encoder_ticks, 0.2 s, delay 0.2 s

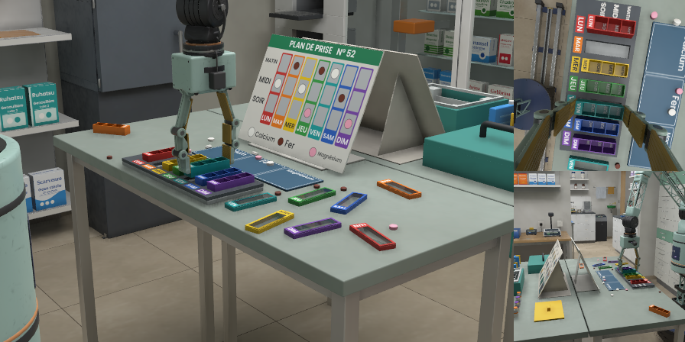R joints -22 48 115 0 17 -68, 671 261 58, 0 0 -100, 100 0 0, 105. Torso joints 262. Base. Camera -243 -1112 546, 58 76 -30, 79 -61 -1
1796,2592,3358,2049,2243,1278,105,262,0,0,2048

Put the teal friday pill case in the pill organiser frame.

1795,2595,3356,2053,2243,1277,96,262,0,0,2048
